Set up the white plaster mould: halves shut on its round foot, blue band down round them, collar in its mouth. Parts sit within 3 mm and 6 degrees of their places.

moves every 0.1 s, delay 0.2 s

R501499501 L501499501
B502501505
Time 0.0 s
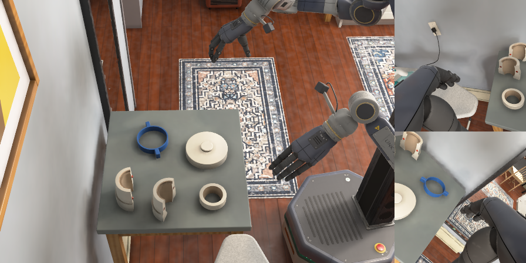C549 R528768563500600500402500481096t515488623i521606624m504606625r487607622l472604602e581760628 L562759449471594518577512563096t515512623i521394624m504394625r487393622l472396602e645762416

B508504517
B516509532
B524513547
B529517558
B532519565
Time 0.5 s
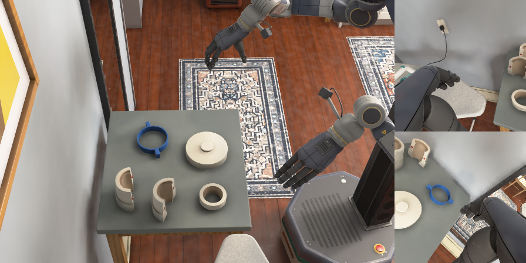C549 R522768546500600499404500472096t515488623i521606624m504606625r487607622l472604602e567760615 L565758437469594515571512570096t515512623i521394624m504394625r487393622l472396602e651761410

B533519567
B532518566
L504498502 B528517560
B524514550
R502499502 B518510537
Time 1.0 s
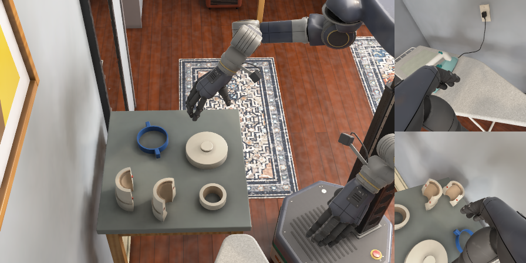C549 R511768493500600500414500449096t515488623i521606624m504606625r487607622l472604602e538759573 L580759398467594507551511585096t515512623i521394624m504394625r487393622l472396602e670761395

B510506522
hold
hold
hold
hold
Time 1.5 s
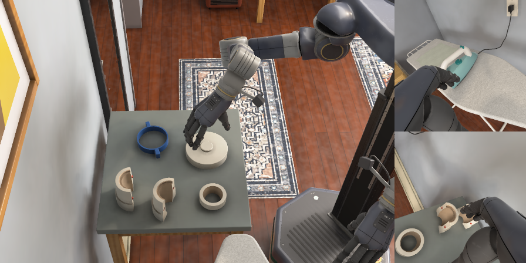C549 R511768478500600500418500443096t515488623i521606624m504606625r487607622l472604602e532759560 L587758388466594505545512589096t515512623i521394624m504394625r487393622l472396602e677761392

hold
hold
hold
hold
hold
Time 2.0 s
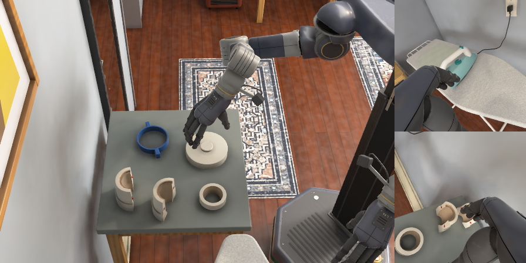C549 R510768478500600500418500443096t515488623i521606624m504606625r487607622l472604602e532759559 L587759388466594505545511589096t515512623i521394624m504394625r487393622l472396602e676761392

hold
hold
Ri501500500r500495501
Rm501500500r500472499l501485506
Ri502500500m502500500r501440477l505454502
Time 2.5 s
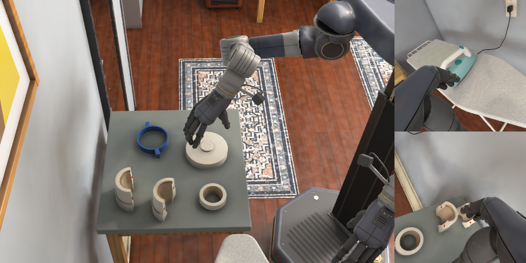C549 R510768478500600500418500443096t515488623i521606624m504606625r487606622l472604602e532759560 L587759388466594505545512589096t515512623i521394624m504394625r487393622l472396602e676761392

Rr502442452l507437477
Rr505468448l506454454
Rr502494469l504483458
Rr500500490l500500480
Rr500500498l500502495
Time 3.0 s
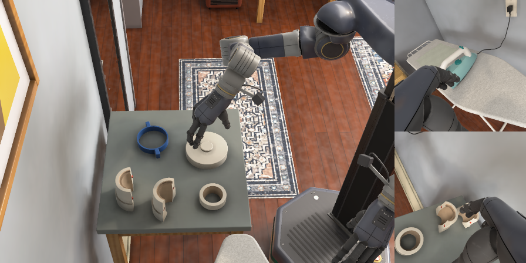C549 R511768478500600500418500443096t515488623i523606624m506606625r490540569l478537566e532759560 L587759388466594505545512589096t515512623i521394624m504394625r487393622l472396602e677761392

R498501500499501500500t500506501i500490501m500493500r500500499l501501498
R492505498497502499500t500512501i500485501m500488500
R484511496495504499500t500513501i501487500m500488500r500500499
R474518494492507498500t500513500i501489500m500488500
R467523491489509497500t500512500i500488500m500488500
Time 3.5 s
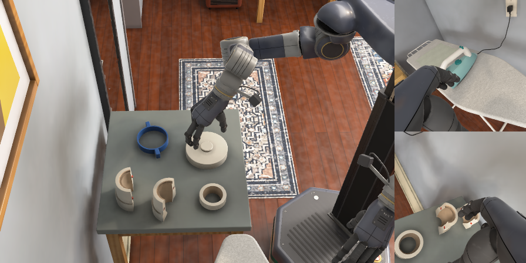C549 R507771477501600496416499446079t515499624i523591625m506595625r490540566l479539560e533762560 L587759388466594505545512589096t515512623i521394624m504394625r487393622l472396602e677761392

R463525490488509497500t500513500i500488500m500488500
R463526489488510497500t500512500i500495500m500488500e507516496
R464526489488510496500t500504500i500495500m501495500
R464527489488509496500t500503500m501495500
R465528489488510495500t500498500i500499500m500499500
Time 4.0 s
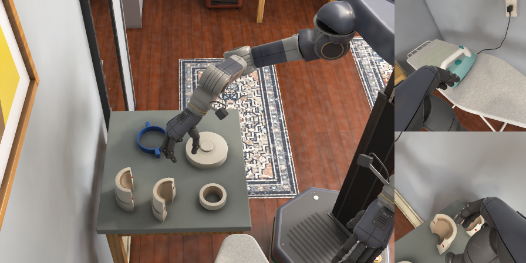C549 R487785470506597474408496462047t515516624i524578625m506578625r490540566l479539560e537772558 L587759388466594505545512589096t515512623i521394624m504394625r487393622l472396602e677761392

R468529489489510495500t500506499i500497499m500496499r500500499l500500499
R472529489490508495500t500501500i500499500m500499500r500501500
R479526490491507496500t500505500i500497500m500497500
R488518494494505498500t500500501i500501500m500500501
R495509497497503499500i500501500e500501497
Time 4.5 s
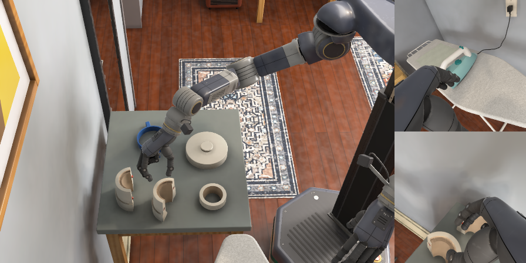C549 R470800463510589455402500478041t515518624i524574625m506575625r490541566l479539559e539778551 L587759388466594505545512589096t515512623i521394624m504394625r487393622l472396602e677761392

R499503499t500499500m500501500
R500500501
Rr500499500
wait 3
R501498501
hold
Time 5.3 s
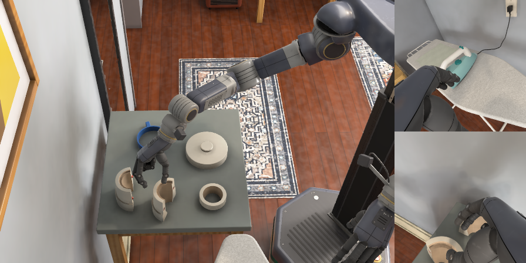C549 R469803462509588453402500481042t515519624i524575625m506575625r490540566l479539559e539778550 L587759388466594505545512589096t515512623i521394624m504394625r487393622l472396602e676762392

hold
hold
R502503499
R502508498499500500500
R502514496
R502518495t500504500i500496500m500496500l500500501
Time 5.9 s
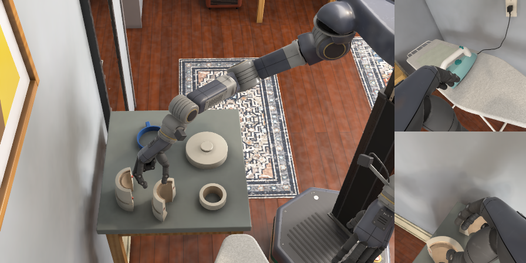C549 R469804461509587452402500481042t515519624i524575625m506575625r490540566l479539559e540779550 L587759388466594505545512589096t515512623i521394624m504394625r487393622l472396602e676762392

R503520495t500505500m500495500
R503519496t500505500i500495500m500495500
R502515496t500504500i500496500m500495500
R501512497t500504500i500496500m500495500
R501508499t500504500i500496500m500495500
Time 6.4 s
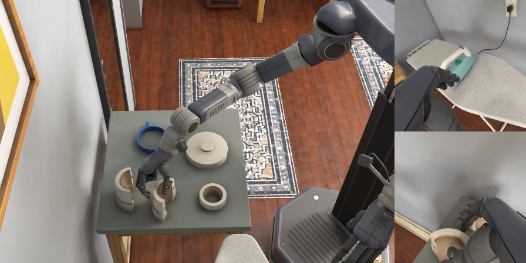C549 R470815458509587452402500481030t515524625i524570625m506569625r490540566l479539560e542782548 L587759388466594505545512589096t515512623i521394624m504394625r487393622l472396602e676762392

R501504500t500505500i500496500m500495500
R501501500t500505500i500496500m500495500
Rt500505500i500495500m500495500
Rt500505500i500495500m500499500
Rt500505500i500495500
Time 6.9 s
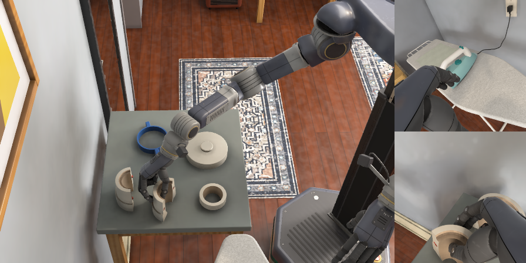C549 R470817458509587452402500481017t515531625i524563625m507562626r490540566l479539560e543783547 L587759388466594505545512589096t515512623i521394624m504394625r487393622l472396602e676762392

Rt500500499i500495500m500501499
Rt500505499i500498500m500496499
Rt501513496i499495498m499493498r500501498l500500498
Rt502520493i498493496m499490496r500500497
Rt502522492i498492496m499490496r500500497l501500497
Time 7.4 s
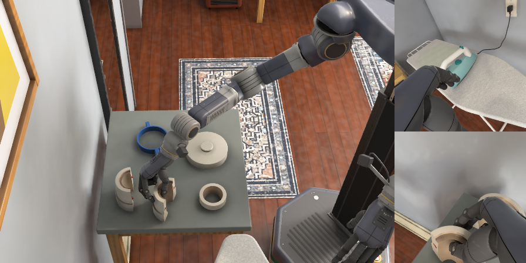C549 R470817458509587452402500481013t515532625i524559626m506561625r490540566l479539560e543783547 L587759388466594505545512589096t515512623i521394624m504394625r487393622l472396602e676762392

R500496501i498491497r500500497
R501491502r500500497l501501497
R503485507500501500500r500500497e498496507
R507482514500504500500r500500497l500500498
R513480524500509500500r500500497l500500498
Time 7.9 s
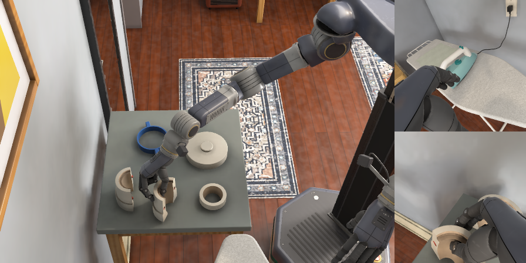C549 R470814459509587452402500481012t515533624i523560625m506561626r490540561l479540555e542783548 L587759388466594505545511589096t515512623i521394624m504394625r487393622l472396602e676761392

R517481531501514500500
R517482534501516500500m500490495r500501498l500501498
R517484534501517499500
R517486534501517499500e512510513
R518487534501517499500r499501499l500501499e511508512
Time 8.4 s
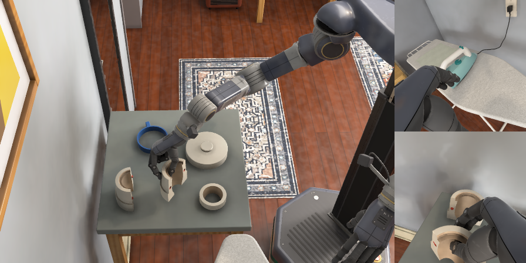C549 R478805475497588452400500507012t515533624i523559625m506561625r491541557l479541552e549789558 L587758388466594505545512589096t515512623i521394624m504394625r487393622l472396602e677762392

R518488535501517499500
R518489535501517499500
R518490534501517498500r500502499l500500499
R517491534501517498500
R517493535501517499500e509506505
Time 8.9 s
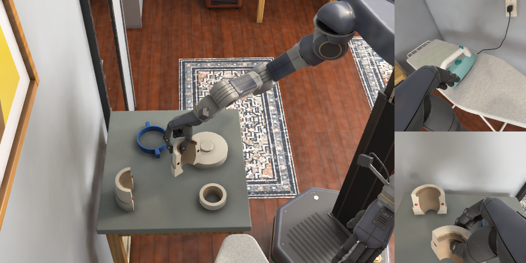C549 R487799493483588456408501539012t515533624i523559625m506561625r490542556l478542551e557795563 L587759388466594505545512589096t515512623i521394624m504394625r487393622l472396602e677761392

R518495535501517499500e509505506
R518496535501517499500
R518499534501517498500
R518503533501518498500
R518507533501518499500
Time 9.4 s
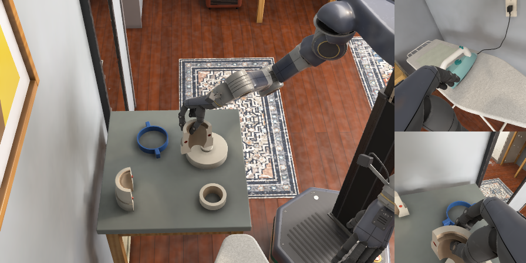C549 R495797513471589465425502566012t515533624i523559625m506561625r490543556l478542551e564799565 L587758388466594505545512589096t515512623i521394624m504394625r487393622l472396602e676761392

R518512528501516499500e520510502
R516516522501514498500
R511513514501510499500
R507509507500506499500
R503504503
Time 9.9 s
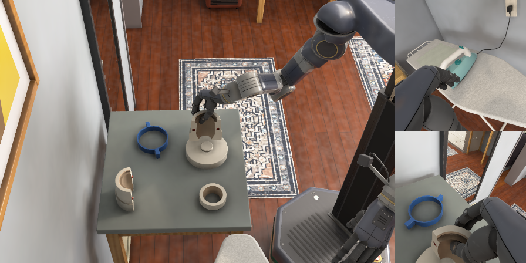C549 R503803526464590475447502584012t515533624i523559625m506561625r490543556l478542551e575805565 L587758388466594505545512589096t515512623i521394624m504394625r487393622l472396602e676761392

hold
R501499501
hold
hold
R501502500501500500500
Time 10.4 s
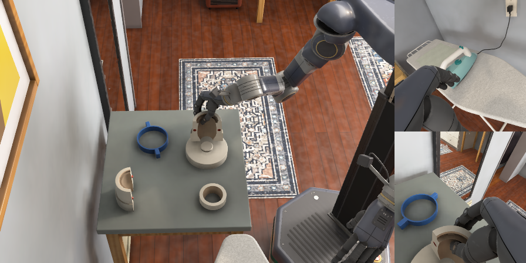C549 R504805527464590475448503586012t515533624i523559625m506561625r490543556l478542551e576805565 L587759388466594505545512589096t515512623i521394624m504394625r487393622l472396602e676761392

R501506499
R501509497501500499500
R501509496502500499500
R501506494
R501502494
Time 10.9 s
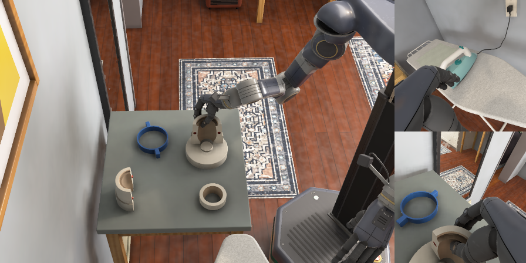C549 R504809525464591478448501586012t515533624i523559625m506561625r490543556l478542551e577806564 L587759388466594505545512589096t515512623i521394624m504394625r487393622l472396602e676761392

R501500496
hold
R501499500
hold
hold
hold
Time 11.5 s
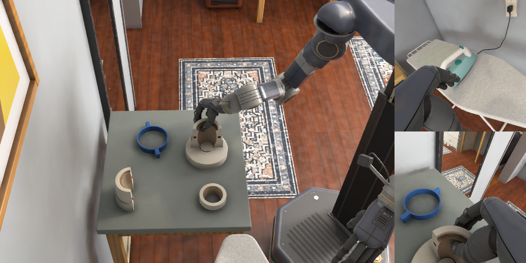C549 R504810523464591478448500586012t515533624i523559625m506561625r490543556l478542551e576806563 L587759388466594505545512589096t515512623i521394624m504394625r487393622l472396602e676761392

Rt503520493m499489495
R501500501
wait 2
R501501501499500501500t502515495i499493498m500491496
Rt501505499i500498499m500497499
Rt500499500i500501500m500501500
Rt500498500i500502500m500502500
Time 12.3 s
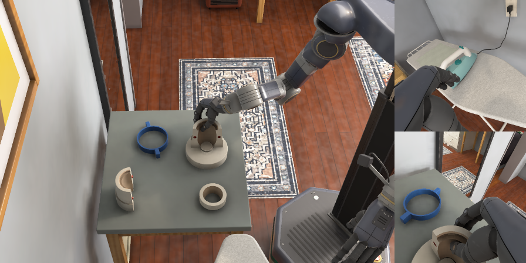C549 R504810523463590477448500586013t515533624i523560625m506561625r490543556l478542551e578807563 L587759388466594505545512589096t515512623i521394624m504394625r487393622l472396602e676761392

Rt500497500i500503500m500503500
Rt500496500i500504500m500504500
Rt500489500i500512500m500511500r500498504l500499504
Rt500489500i500512500m500511500l500499503
Rr500498507l501498505
Rl500500503
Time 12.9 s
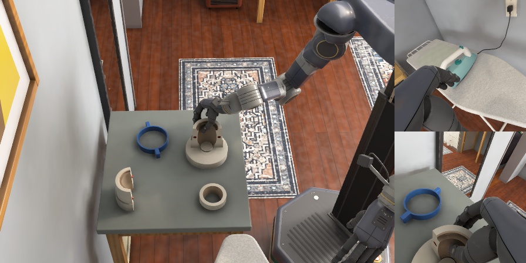C549 R504810523464590477448501586031t515524625i523569625m506570626r490542558l478541553e578807563 L587759388466594505545511589096t515512623i521394624m504394625r487393622l472396602e676761392

Rr500500505l500501503
R501496500r500500504l500500502
R502490501r500500504
R503483503r500499502e484493503
R504476504501501500500r500499500l501500501e478490503
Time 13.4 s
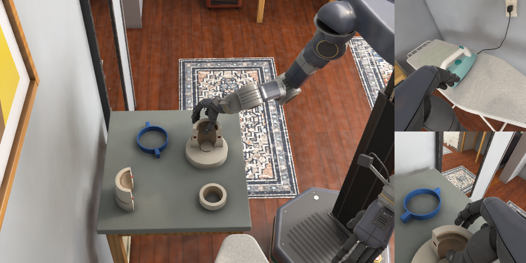C549 R504809523464590477448501586042t515518625i523575625m506575626r490541566l478540558e576806563 L587759388466594505545512589096t515512623i521394624m504394625r487393622l472396602e676761392

R496473498500499500500r500500499
R480475486499496500500l500500501
R467479477500494501500l500499501
R462482473499493501500e463476488
R460484472499493502500e468476488
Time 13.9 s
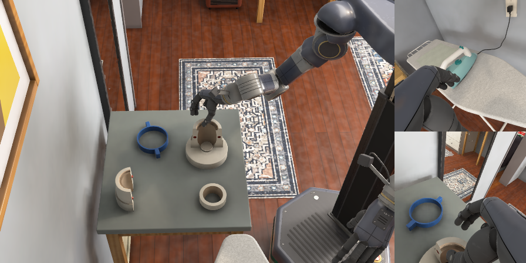C549 R499796520464590476445500584042t515518625i523575625m506575626r490540566l478540559e560798561 L587758388466594505545512589096t515512623i521394624m504394625r487393622l472396602e676761392

R460487471499492502500e473478487
R459491471498491502500e478480486
R458496471498492502500e481481485
R458500471498492502500e483481484
R458505471498492502500e486483484
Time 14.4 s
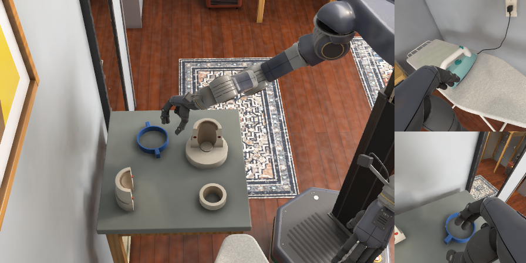C549 R476789503466589469434501575042t515518625i523575625m506575626r490540566l479539559e545785554 L587758388466594505545512589096t515512623i521394624m504394625r487393622l472396602e676761392

R459511472499492502500e488484483
R460516472499491503500e490486482
R464520475498492502500e493488482
R469523479498493502500e495489482
R476520484499494502500
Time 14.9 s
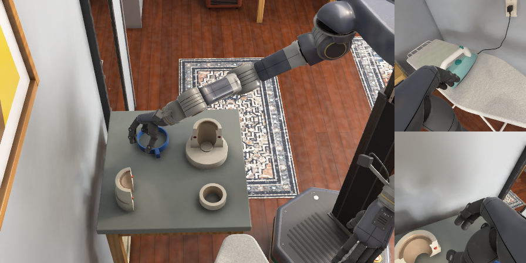C549 R453795486470587462423500563042t515518625i523575625m506575626r490540566l479539559e538776544 L587759388466594505545512589096t515512623i521394624m504394625r487393622l472396602e677762392

R485514491
R494508496499498501500
R499503500
hold
hold
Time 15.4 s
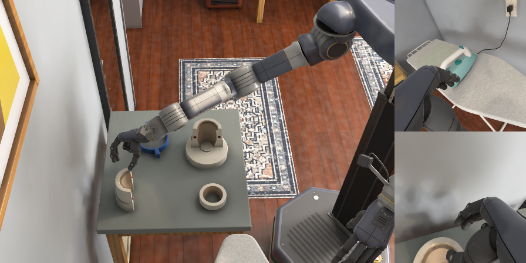C549 R444802479471586458418500557042t515518625i523575625m506575626r490540566l479539559e537774539 L587759388466594505545512589096t515512623i521394624m504394625r487393622l472396602e677761392

hold
R500504501
R499509499501500500500
R498515497
R497519496t500505500i500496500m500495500
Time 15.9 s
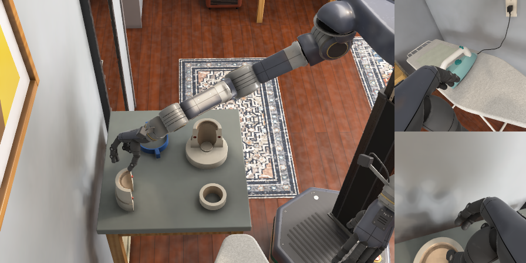C549 R444804479471586458418500557042t515518625i523575625m506575626r490540566l479539559e538774538 L587759388466594505545512589096t515512623i521394624m504394625r487393622l472396602e677761392

R497520497t500506500
R498519497i500496500m500494500
R499516498t500505500i500496500m500494500
R499512498t500505500i500496500m500494500
R500508498t500505500i500496500m500494500
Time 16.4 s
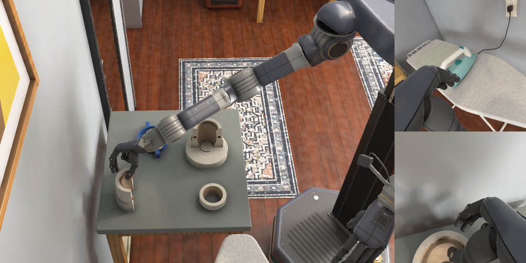C549 R442814476471587459418500557031t515524625i523571625m506569626r490540566l479539559e539774534 L587759388466594505545512589096t515512623i521394624m504394625r487393622l472396602e677761392

R500504500t500505500i500496500m500494500
Rt500505500i500496500m500494500
Rt500505500i500496500m500494500
Rt500500499i500496500m500499499
Rt500500499i500496500
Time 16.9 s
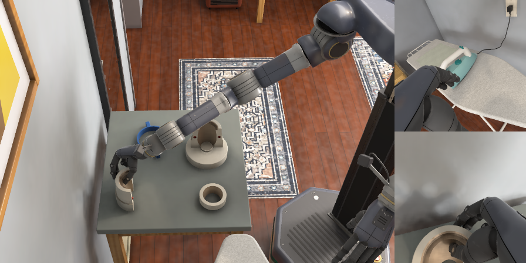C549 R441818475471587459418500557017t515530625i523564625m506561626r490540566l479539559e539774533 L587759388466594505545512589096t515512623i521394624m504394625r487393622l472396602e677761392

Ri500496500
Ri500495500
Ri500495500
R501499501500499500500t500503499i500499499m500498499
Rt501511497i499496498m500495498r500500498l500500498
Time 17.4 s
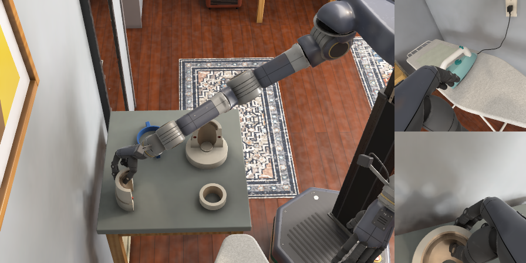C549 R441818475471587459418500557015t515530624i524559626m506561625r490540566l479539559e539774533 L587759388466594505545512589096t515512623i521394624m504394625r487393622l472396602e677761392

Rt502518495i498493497m500492497r500500497l501500497
R501497501t502520494i498491497m500492497r500500497
R501493501m499491497r500500497l501501497
R503485501500499500500m499491496r500500497
R506476502500496501500r500500497l500500498
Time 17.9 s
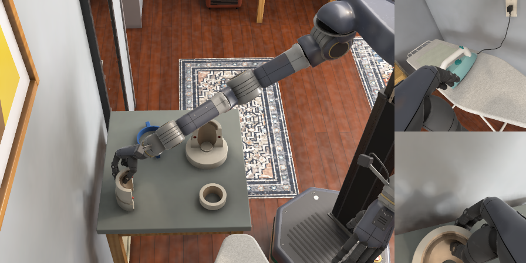C549 R441817475472587459417500556012t514532624i523558625m507560625r490540563l479539557e539774533 L587759388466594505545512589096t515512623i521394624m504394625r487393622l472396602e677761392

R512473504499491501500t503519494r500500497l500500498
R519474507498485500500e502511529
R524478509498482500500r500501497l500501498e504512532
R527483509499482500500e507513529
R527487509499481500500
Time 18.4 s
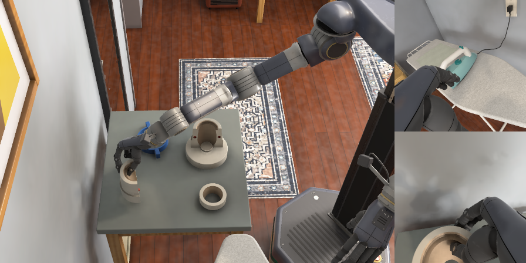C549 R448806477478586454409499542012t514532624i523558625m506560625r490540559l479540553e540779545 L587759388466594505545511589096t515512623i521394624m504394625r487393622l472396602e677761392

R528489509499481499500r499501499l500501499
R528491509498481499500
R528492509498481499500
R528494510498482499500t504519493r500501499
R527495510498482499500
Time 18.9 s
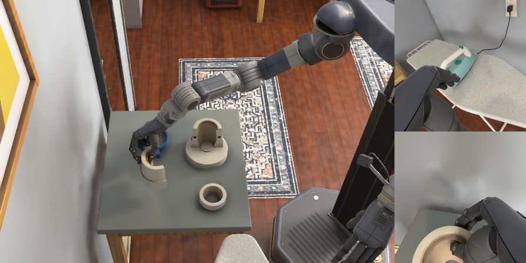C549 R463800481496585448400500508012t514532624i523558625m506560625r490542557l478541551e546786558 L587759388466594505545511589096t515512623i521394624m504394625r487393622l472396602e677761392

R527496510499481499500e508503517
R527496510499481499500e507502516
R528498511499482499500e508504513
R528500511499482499500e508504511
R527501512499482499500
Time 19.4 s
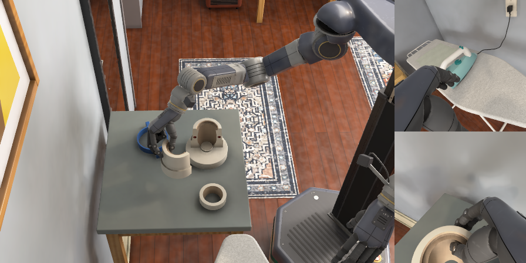C549 R479798487515584448404501473012t515532624i523558625m506560625r490542556l478542551e552789567 L587759388466594505545512589096t515512623i521394624m504394625r487393622l472396602e677762392

R526502512499481498500
R525503513499481498500
R524505514499482499500
R523508515499482499500
R521510515500483498500
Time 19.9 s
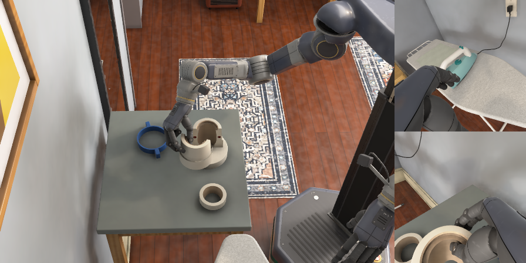C549 R494800493534583456419502441012t515532624i523558625m506560625r490542556l478542551e556792571 L587759388466594505545512589096t515512623i521394624m504394625r487393622l472396602e676761392

R515508514500486498500
R510506510500490499500
R505503506500494500500
hold
hold
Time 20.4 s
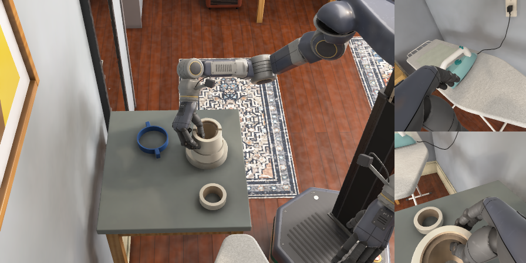C549 R503805500545582466437502423012t515532624i523558625m506560625r490542556l478542551e558792573 L587759388466594505545512589096t515512623i521394624m504394625r487393622l472396602e676761392

hold
R501502502
R501505504501501500500
R501508507501502501500
R500509509
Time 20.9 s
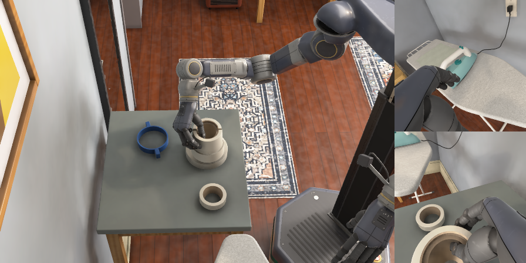C549 R503806501545582466437502422012t515532624i523558625m506560625r490542556l478542551e558793573 L587759388466594505545512589096t515512623i521394624m504394625r487393622l472396602e676761392

R500507510500501501500e506502505
R501503510e504500506
R501500509
R501499507
R500499505
